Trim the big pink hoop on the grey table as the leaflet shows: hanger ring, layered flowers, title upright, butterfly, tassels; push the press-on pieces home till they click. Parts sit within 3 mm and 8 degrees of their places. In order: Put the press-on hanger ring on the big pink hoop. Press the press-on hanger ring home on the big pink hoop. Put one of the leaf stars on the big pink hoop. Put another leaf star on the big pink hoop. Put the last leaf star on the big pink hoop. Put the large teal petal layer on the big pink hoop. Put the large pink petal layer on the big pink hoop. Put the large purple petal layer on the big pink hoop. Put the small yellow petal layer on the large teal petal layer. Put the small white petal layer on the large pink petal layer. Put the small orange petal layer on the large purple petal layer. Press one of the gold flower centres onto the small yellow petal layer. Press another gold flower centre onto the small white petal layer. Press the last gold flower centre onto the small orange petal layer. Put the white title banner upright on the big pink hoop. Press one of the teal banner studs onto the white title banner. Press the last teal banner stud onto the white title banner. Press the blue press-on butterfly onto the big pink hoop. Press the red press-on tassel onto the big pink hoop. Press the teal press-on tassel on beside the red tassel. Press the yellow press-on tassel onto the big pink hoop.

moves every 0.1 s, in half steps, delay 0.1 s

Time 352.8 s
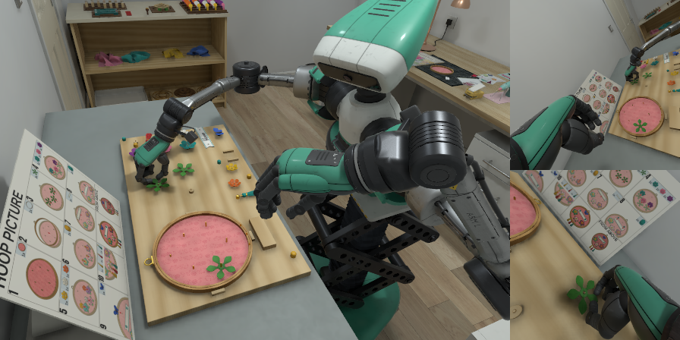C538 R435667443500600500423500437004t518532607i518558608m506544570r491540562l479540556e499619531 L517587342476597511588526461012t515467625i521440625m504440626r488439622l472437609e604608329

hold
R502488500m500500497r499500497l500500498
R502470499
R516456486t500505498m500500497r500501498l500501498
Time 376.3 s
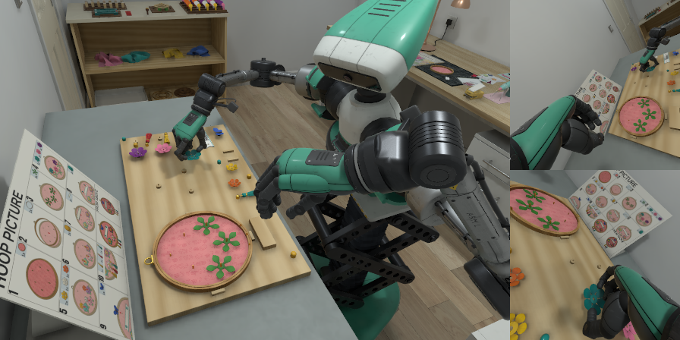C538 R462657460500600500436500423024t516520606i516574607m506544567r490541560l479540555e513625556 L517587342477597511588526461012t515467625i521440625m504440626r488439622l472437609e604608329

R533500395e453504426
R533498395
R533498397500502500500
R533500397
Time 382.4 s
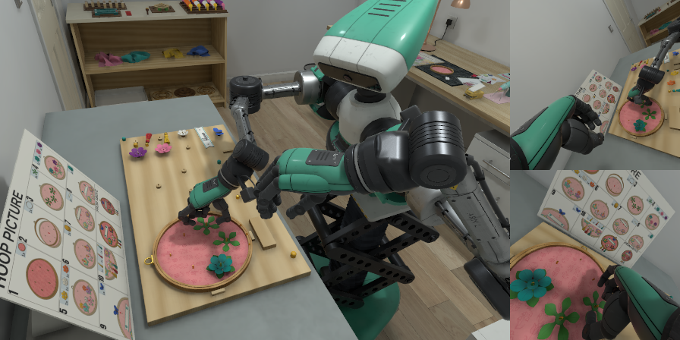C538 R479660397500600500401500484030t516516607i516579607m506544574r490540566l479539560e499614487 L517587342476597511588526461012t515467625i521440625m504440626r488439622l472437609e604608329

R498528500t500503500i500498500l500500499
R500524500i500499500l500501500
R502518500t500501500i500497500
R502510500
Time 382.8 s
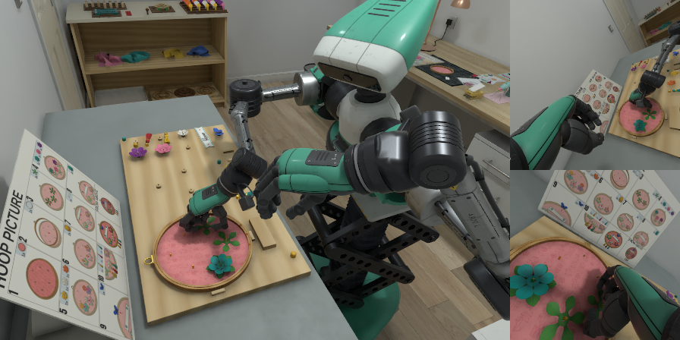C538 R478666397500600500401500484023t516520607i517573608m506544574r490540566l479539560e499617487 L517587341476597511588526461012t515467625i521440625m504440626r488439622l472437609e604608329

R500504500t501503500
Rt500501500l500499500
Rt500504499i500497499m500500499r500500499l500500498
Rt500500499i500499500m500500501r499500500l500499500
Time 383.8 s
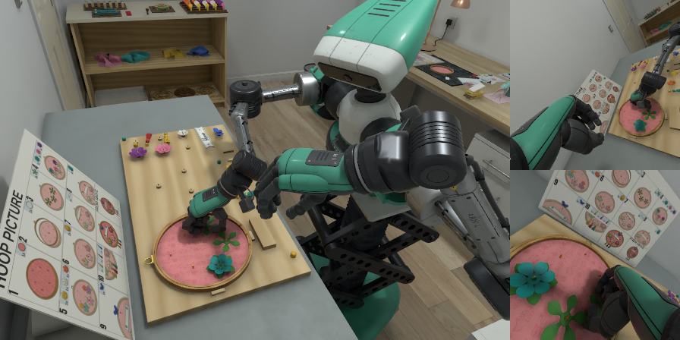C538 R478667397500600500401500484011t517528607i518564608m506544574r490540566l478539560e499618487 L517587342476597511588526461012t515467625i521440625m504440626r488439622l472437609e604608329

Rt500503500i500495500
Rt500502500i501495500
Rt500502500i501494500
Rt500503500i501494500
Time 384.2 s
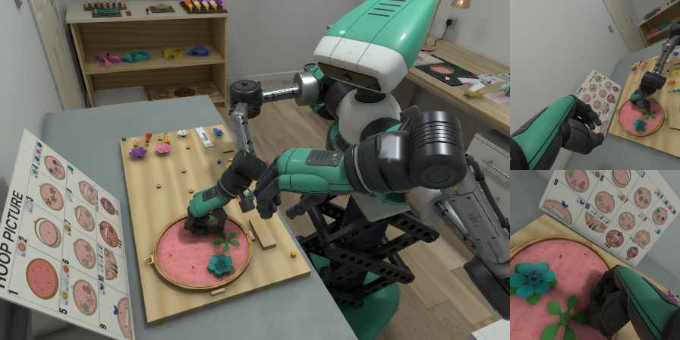C538 R478667397500600500401500484004t517532607i518558608m507544574r490540566l478539560e499618487 L517587342476597511588526461012t515467625i521440625m504440626r488439622l472437609e604608329

Rt500500499i500499499
Rt501503497i501498497m500500499r500500499l501500499
Rt501504497i501497497m500500497r500500497l501500497
Rt501505498i501495498
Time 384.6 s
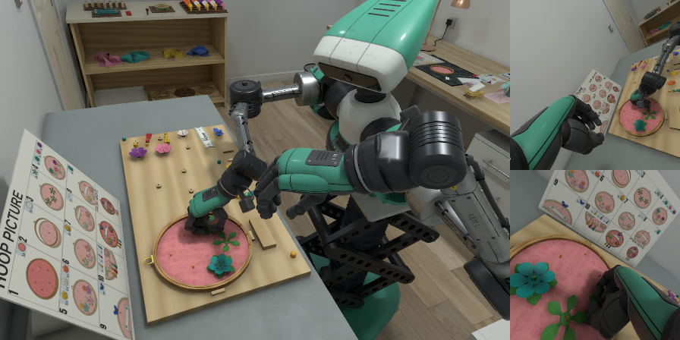C538 R478667397500600500401500484003t518532606i519558608m507544574r490540566l479539559e499618487 L517587342476597511588526461012t515467625i521440625m504440626r488439622l472437609e604608329

Rt500503499m500500497r500500497l500500497
Rm500500497r500500497
hold
Rt500503498m500500497r500501498l500501498
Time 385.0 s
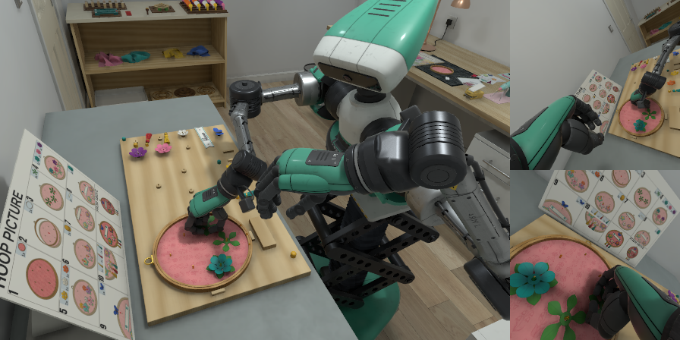C538 R478667397500600500401500484003t518533607i519557609m507544570r490540562l479539556e499618487 L517587342476597511588526461012t515467625i521440625m504440626r488439622l472437609e604608329

R498500500500508500500
R498498500500518500500
R496498501500524500500
R496498501500524500500
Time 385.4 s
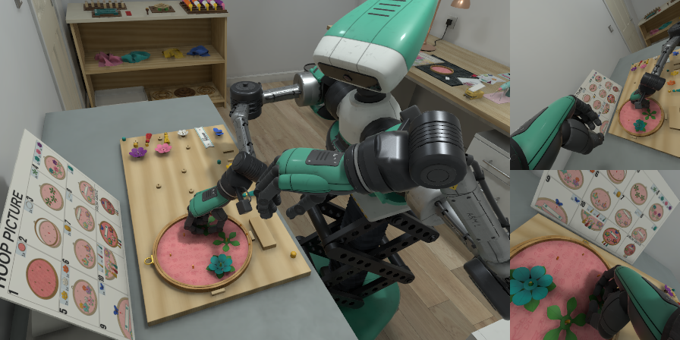C538 R478667397500600500400500492003t518533607i519557609m507544567r490541560l479540554e499618486 L517587342476597511588526461012t515467625i521440625m504440626r488439622l472437609e604608329

R498500501500518500500
R498500500500512500500
hold
R500498500
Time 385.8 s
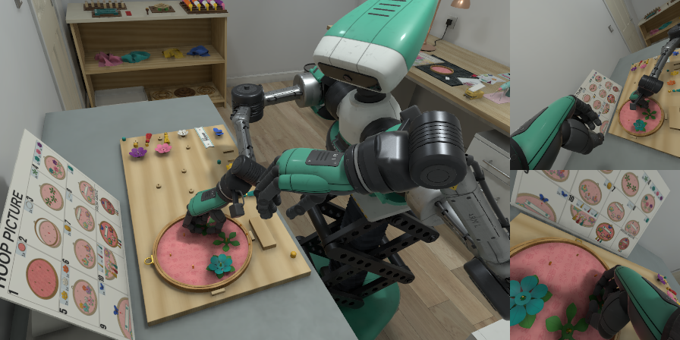C538 R477667397500600500400500504003t518533607i519557609m507544567r490541560l479540554e501619482 L517587342476597511588526461012t515467625i521440625m504440626r488439622l472437609e604608329

hold
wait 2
Rt500501499i500497498
R500502502t498493502i498508501m500500503r500500502l500500502
R500500500t497486504i497520503m500500506l501498503
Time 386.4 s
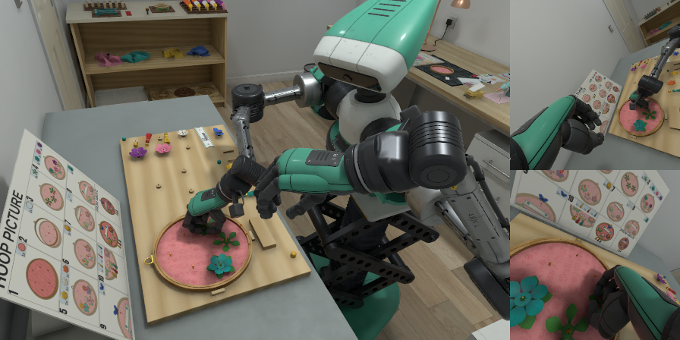C538 R477667397500600500400500504003t518532607i519557608m507544567r490541560l479540554e501618482 L517587342476597511588526461012t515467625i521440625m504440626r488439622l472437609e604608329

R500498500t497481505i496523504m500500503l501498503
Rt498485502i497520502m500500504r500500502l500499503
R500498502t498487500i498514501l500500502
R499480504t499491500r500500502e497484503
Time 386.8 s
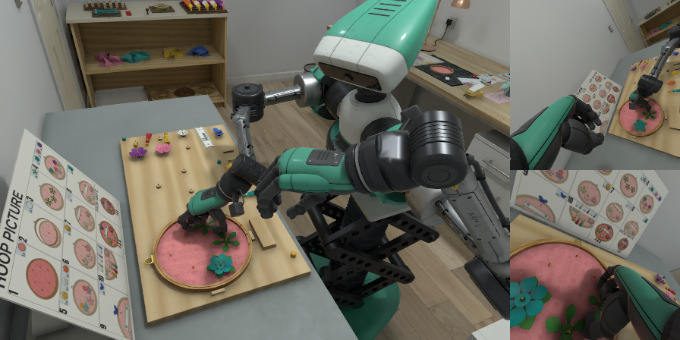C538 R477666397500600500400500504032t515515611i515580611m507544573r490541563l479538558e501618482 L517587342476597511588526461012t515467625i521440625m504440626r488439622l472437609e604608329

R495460513500496500500t500496500i499505501r500500502l500500501
R478458544500486500500t501502500i500498500
R462466575500476500500t501504500i501495500
R453482595500472500500e476492618
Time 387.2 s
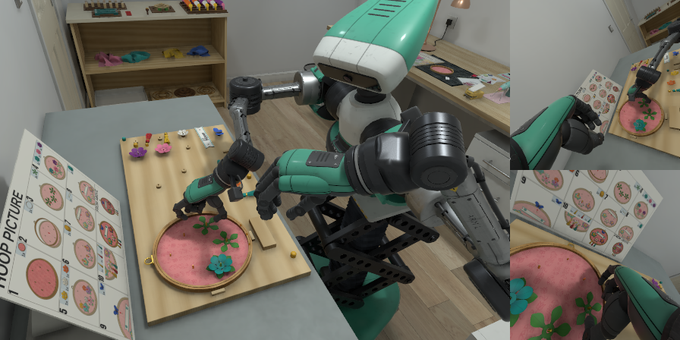C538 R474659403500600500400500498039t515510611i514585612m507544574r490541565l479539559e499615487 L517587341476597511588526461012t515467625i521440625m504440626r488439622l472437609e604608329

R449492602500470500500e486496627
R447498602500468500500i500499500e498502629
R447498600500466500500e508506622
R449498602500468500500e518506614
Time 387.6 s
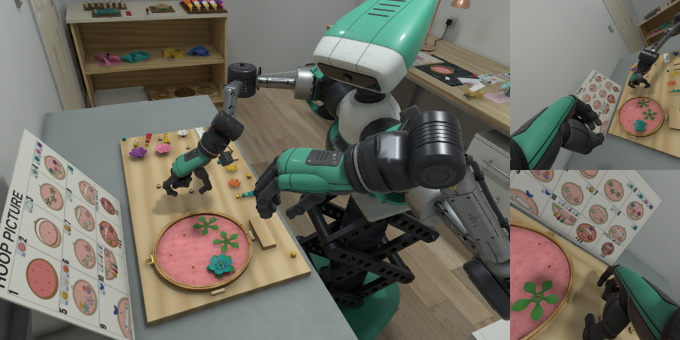C538 R463658425500600500403500475035t515512611i515582612m507544574r490541565l479539559e495614513 L517587342476597511588526461012t515467625i521440625m504440626r488439622l472437609e604608329

R449498602500468500500e528506608
R447498602500468500500e533504597
R449498602500468500500e536504586
R447498602500468500500e538504578
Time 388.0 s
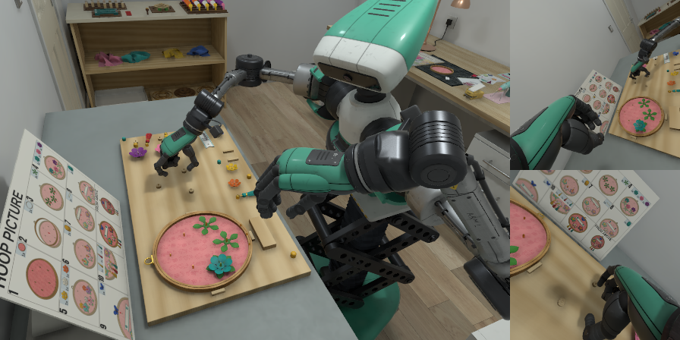C538 R452658446500600500412500452035t515512611i515582612m507544574r490541565l479539559e501615537 L517587342476597511588526461012t515467625i521440625m504440626r488439622l472437609e604608329

R447498602500468500500e537502565
R447500602500468500500
R449498601500468500500
R453500593500472500500
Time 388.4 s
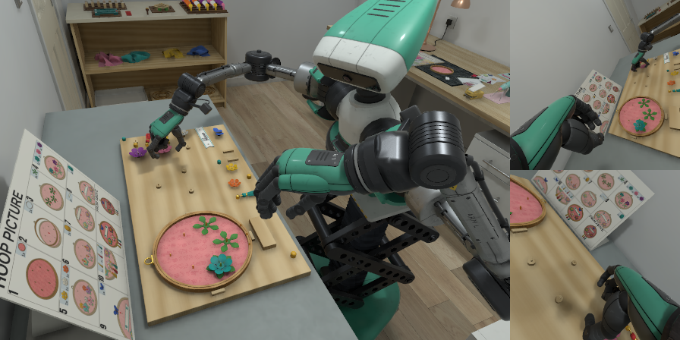C538 R441658468500600500426500433035t515512611i515582612m507544574r490541565l479539559e508616551 L517587342476597511588526461012t515467625i521440625m504440626r488439622l472437609e604608329

R459504578500476500500
R472510551502482500500
R487518526
R496512507
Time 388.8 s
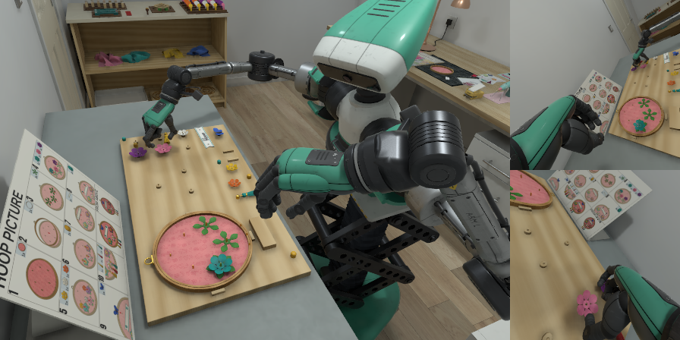C538 R434659482500600500437500422035t515512611i515582612m507544574r490541565l479539559e512618555 L517587342476597511588526461012t515467625i521440625m504440626r488439622l472437609e604608329

R500504502
hold
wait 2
R502508500500498500500
R504518501
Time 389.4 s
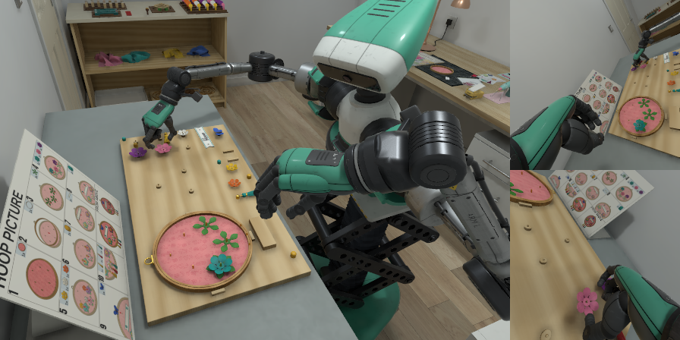C538 R433660483500600500437500422035t515512611i515582612m507544574r490541565l479539559e512618555 L517587342476597511588526461012t515467625i521440625m504440626r488439622l472437609e604608329

R504522501
R502520500
R500516500
R500512500
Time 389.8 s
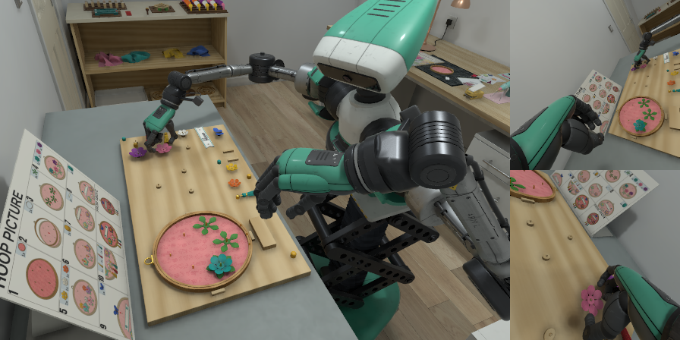C538 R434664483500600500438500422035t515512611i515582612m507544574r490541565l479539559e512620555 L517587342476597511588526461012t515467625i521440625m504440626r488439622l472437609e604608329

hold
hold
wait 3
Rt501505496i501495496
hold
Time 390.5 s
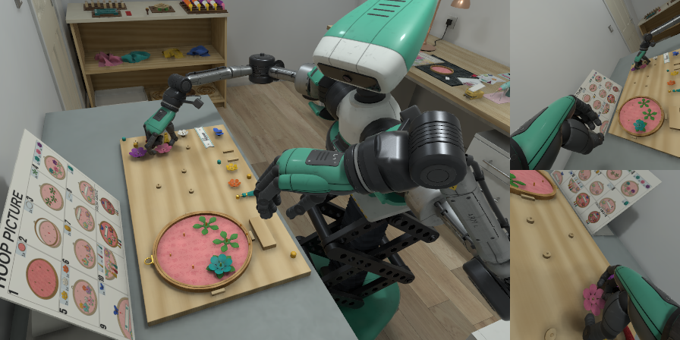C538 R434666483500600500438500422035t515512611i515582612m507544574r490541565l479539559e512620555 L517587342476597511588526461012t515467625i521440625m504440626r488439622l472437609e604608329

Ri501496497
Rt501504499i501497499
Rt501505499i501495499
Ri501495500
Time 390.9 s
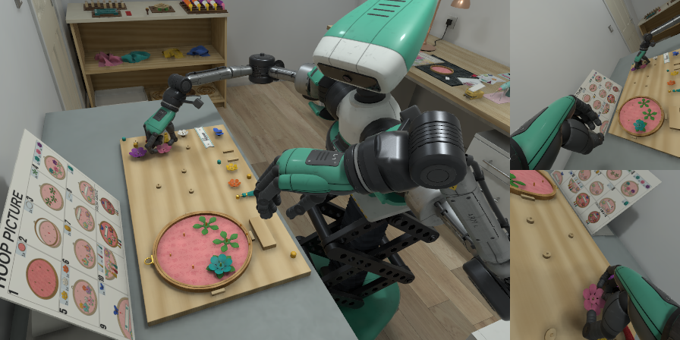C538 R434666483500600500438500422027t516518607i516576608m507544574r490541565l479539559e512620555 L517587342476597511588526461012t515467625i521440625m504440626r488439622l472437609e604608329

Rt500500499i500499499
Rt500502499i500498499m500500499r500500499l500501499
Rt500503499i500497498m500500497r500500497l501501498
Rl501500497
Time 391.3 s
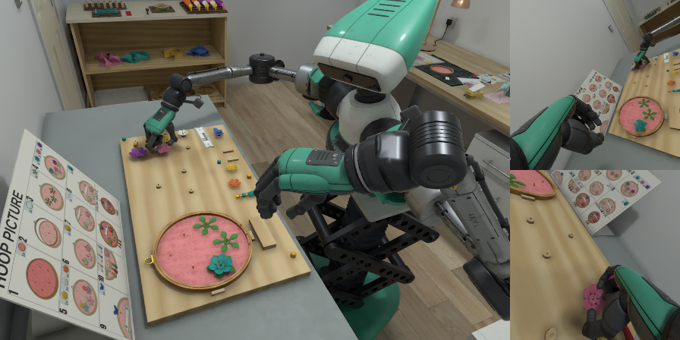C538 R434666483500600500438500422025t517519606i517574607m507544574r490541565l478539559e512620555 L517587342476597511588526461012t515467625i521440625m504440626r488439622l472437609e604608329

Rm500500497r500500497l501500497
Rm500500497r499500497
Rm500500497
R500490500m500500497r500501498l500501499
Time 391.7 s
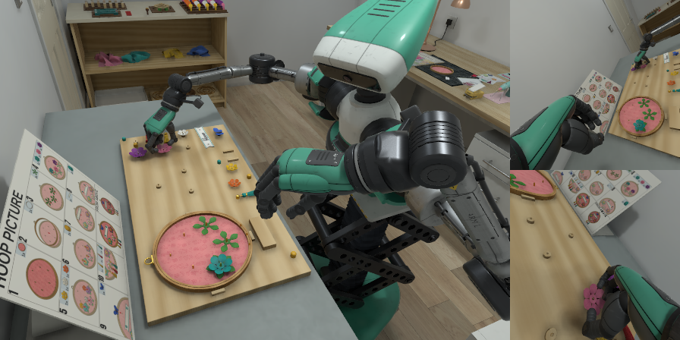C538 R434666483500600500438500422024t517519606i516574607m507544570r490541561l479539556e512620555 L517587342476597511588526461012t515467625i521440625m504440626r488439622l472437609e604608329

R502472499e500484502
R513458481
R531458452
R546468427
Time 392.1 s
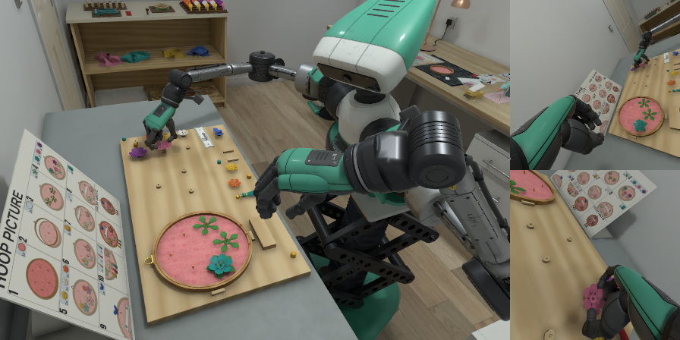C538 R435661481500600500438500422024t517520606i516574607m507544567r490541560l479540555e512618556 L517587342477597511588526461012t515467625i521440625m504440626r488439622l472437609e603608329

R553484415
R556496411
R556500409e479494470
R556500409e477492463
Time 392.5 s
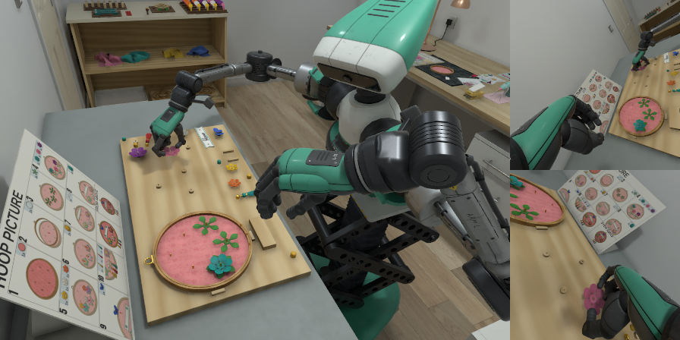C538 R445657464500600500438500422024t517520606i516574607m507544567r490541560l479540555e509617551 L517587341476597511588526461012t515467625i521440625m504440626r488439622l472437609e603608329

R556498409e476496459
R556500409e473498452
R556500409e472498447
R556500409498498500500e474498442
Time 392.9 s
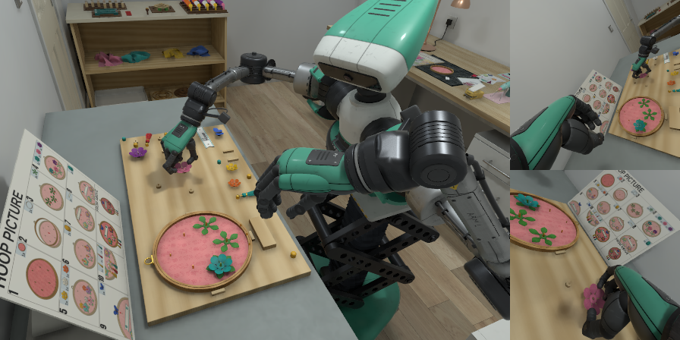C538 R457657445500600500438500422024t517520606i516574607m507544567r490541560l479540555e503616542 L517587342476597511588526461012t515467625i521440625m504440626r488439622l472437609e604608329

R558500410
R558498410
R558500410
R556500409e484492419
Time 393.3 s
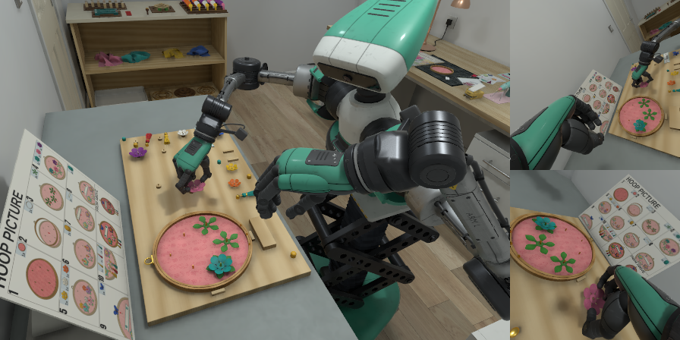C538 R470657425500600500438500421024t517520606i516574607m507544567r490541560l479540555e498616529 L517587342476597511588526461012t515467625i521440625m504440626r488439622l472437609e604608329

R556500409
R556498411
R556500411
R552502418
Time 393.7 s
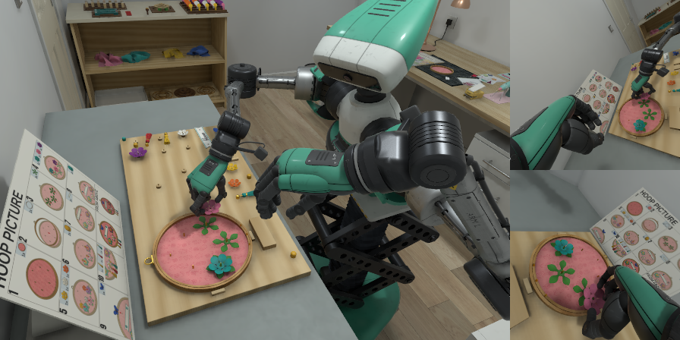C538 R481657406500600500438500421024t517520606i516574607m507544567r490541560l479540555e495615511 L517587342477597511588526461012t515467625i521440625m504440626r488439622l472437609e604608329

R545508431e506494429
R531514452500500500500e506498452
R514518477
R503516495
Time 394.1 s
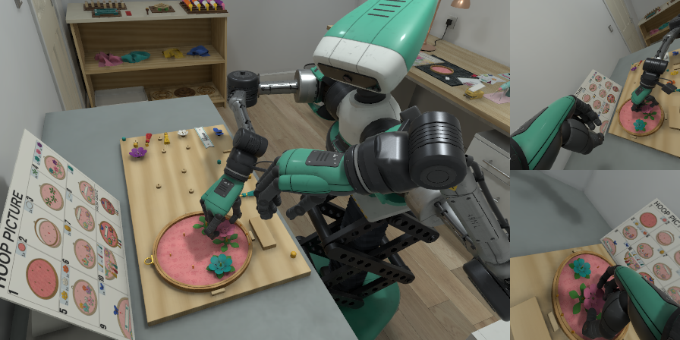C538 R491659391500600500438500421024t517520606i516574607m507544567r490541560l479540555e496614496 L517587341477597511588526461012t515467625i521440625m504440626r488439622l472437609e604608329

hold
R502502500
hold
hold
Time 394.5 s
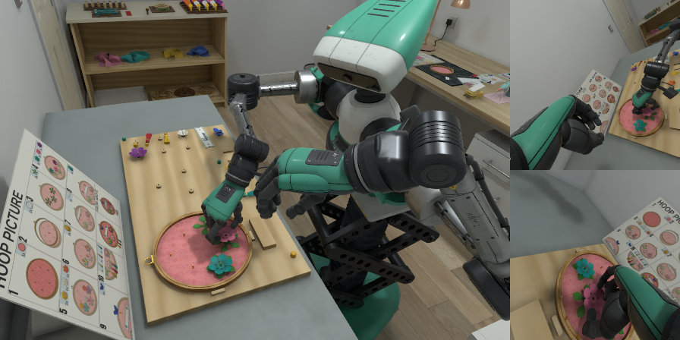C538 R491661390500600500438500421024t517520606i516574607m507544567r490541560l479540555e497616495 L517587342476597511588526461012t515467625i521440625m504440626r488439622l472437609e604608329

hold
hold
R500504500
R502510500
R502512500
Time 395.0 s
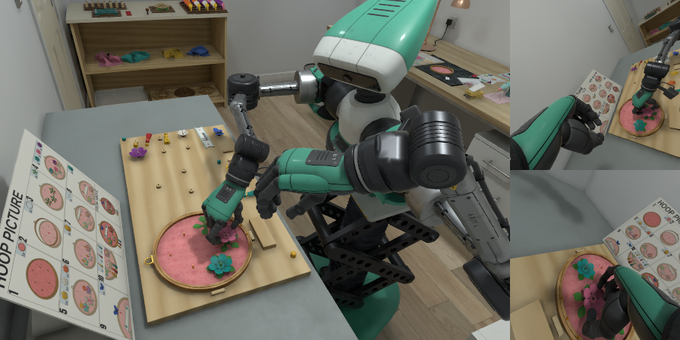C538 R491661390500600500438500421024t517520606i516574607m507544567r490541560l479540555e497616495 L517587342476597511588526461012t515467625i521440625m504440626r488439622l472437609e604608329

R502512500
R500512500
R500510500
hold
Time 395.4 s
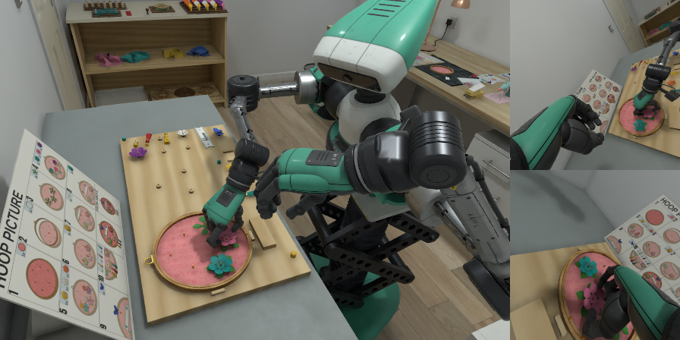C538 R492664390500600500438500421024t517520606i516574607m507544567r490541560l479540555e497617495 L517587342476597511588526461012t515467625i521440625m504440626r488439622l472437609e604608329

hold
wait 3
Rt499502500i500497500r499500500
R500502500t499499502i500501502m500500503r500500502l500500502
R500500500t499495503i499505504m500500506l501498503
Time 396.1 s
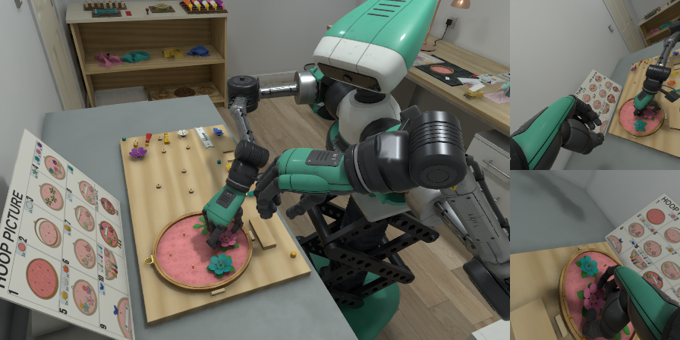C538 R492665390500600500438500421024t516520607i516574607m507544567r490541560l479540555e497618495 L517587342476597511588526461012t515467625i521440625m504440626r488439622l472437609e604608329

Rt499493503i499507504m500500506r500500502l501498503
R501496502t499494503r500500502l500499503
R501494502
R497478505r500500502
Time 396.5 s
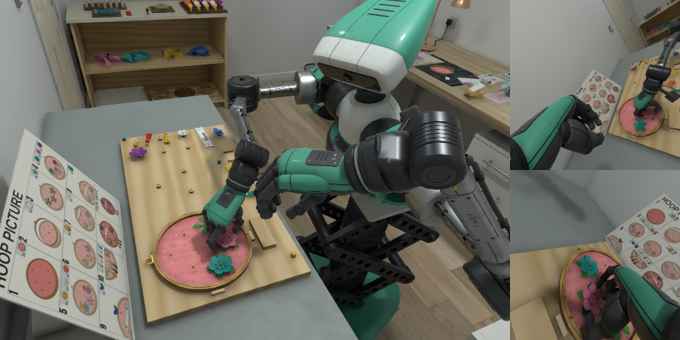C538 R492665390500600500438500421034t515513610i515580612m507544574r490541563l479538558e497618495 L517587341476597511588526461012t515467625i521440625m504440626r488439622l472437609e604608329

R489464512r500500502
R468466537
R445478562r500499501e492488562
R431488577r500499501e494492573
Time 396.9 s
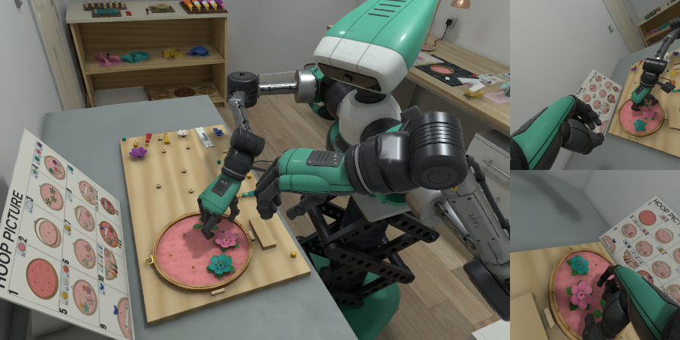C538 R487659396500600500438500421035t515512611i515581612m507544574r490541565l479539559e496616499 L517587341476597511588526461012t515467625i521440625m504440626r488439622l472437609e604608329

R428494580e499500576
R428498580e503504577
R428498580
R428500580
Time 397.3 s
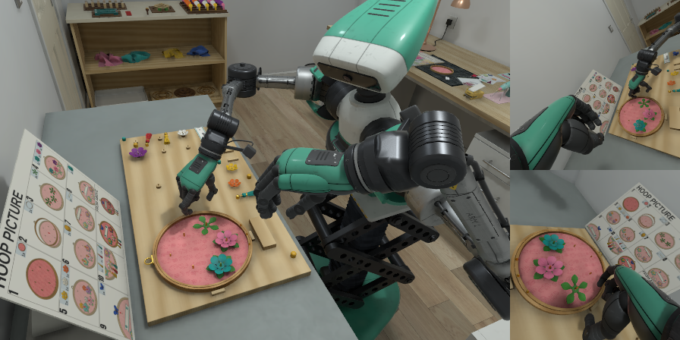C538 R471658413500600500438500421035t515512611i515581612m507544574r490540566l479539559e496615515 L517587342476597511588526461012t515467625i521440625m504440626r488439622l472437609e604608329

R428498580
R428498580
R427498582e514498551
R428498580
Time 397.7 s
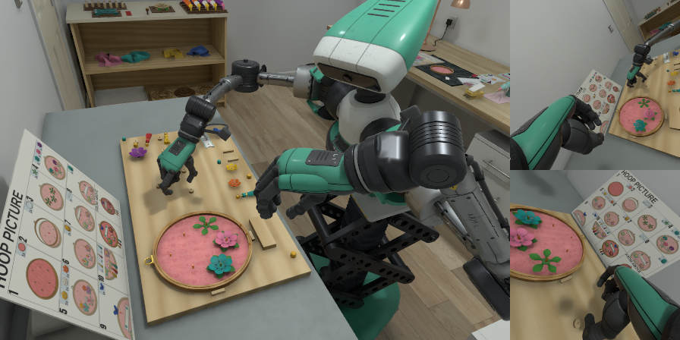C538 R456658430500600500439500421035t515512611i515581612m507544574r490540566l479539559e498617528 L517587342476597511588526461012t515467625i521440625m504440626r488439622l472437609e604608329

R426498580500502502500
R428500580
R428498580
R428498580
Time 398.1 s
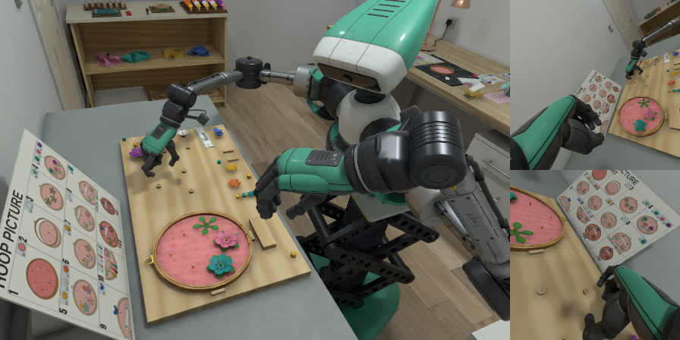C538 R440658447500600500438500422035t515512611i515581612m507544574r490540566l479539559e501617536 L517587342476597511588526461012t515467625i521440625m504440626r488439622l472437609e603608329

R428500580e504496509
R428498580
R430496579
R438502571
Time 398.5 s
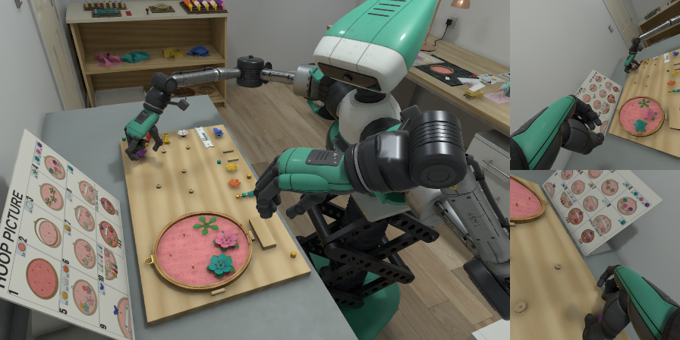C538 R425657464500600499438500422035t515512611i515581612m507544574r490540566l479539559e502617539 L517587342476597511588526461012t515467625i521440625m504440626r488439622l472437609e604608329

R446504558
R466512537
R483516518
R494512507
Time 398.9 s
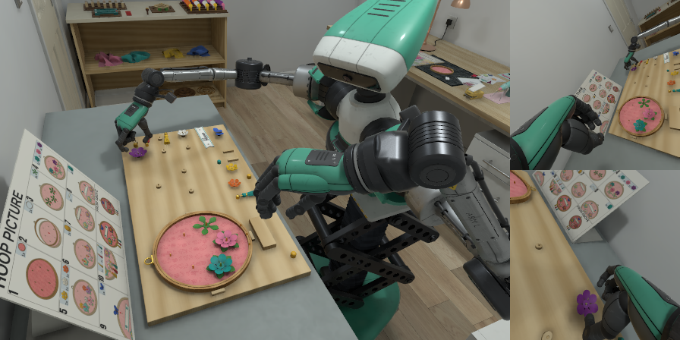C538 R415659475500600499438500422035t515512611i515581612m507544574r490540566l479539559e501618536 L517587342477597511588526461012t515467625i521440625m504440626r488439622l472437609e604608329

hold
hold
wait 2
R504508501
R506518501
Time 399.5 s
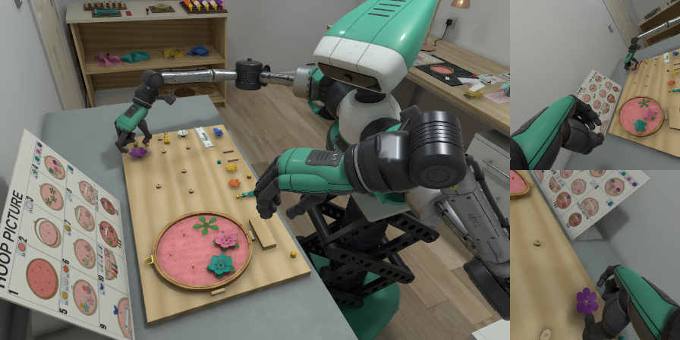C538 R415660475500600500438500422035t515512611i515581612m507544574r490540566l479539559e501619536 L517587342476597511588526461012t515467625i521440625m504440626r488439622l472437609e604608329

R506524501
R502522500
R500516500
R500510500
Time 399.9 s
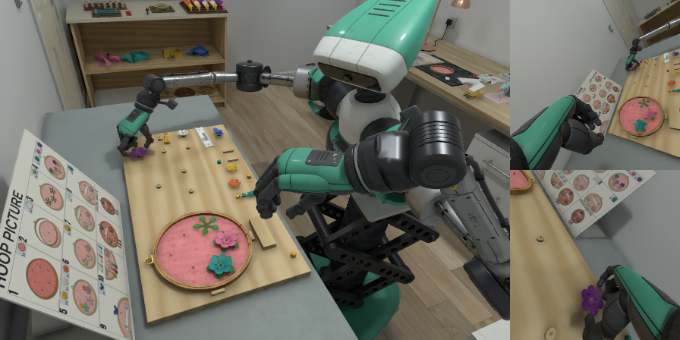C538 R415665476500600500438500422035t515512611i515581612m507544574r490540566l479539559e501621537 L517587342476597511588526461012t515467625i521440625m504440626r488439622l472437609e604608329

hold
hold
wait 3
R500500500t501505496i501496496
hold
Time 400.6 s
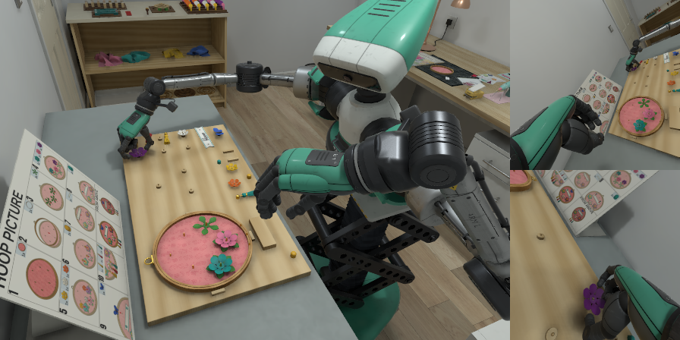C538 R415666476500600500438500422035t515512611i515581612m507544574r490540566l479539559e501622537 L517587342476597511588526461012t515467625i521440625m504440626r488439622l472437609e604608329

Rt501504496i501496497
Rt500504498i500497499
Rt501505499i501495500
Ri501495500
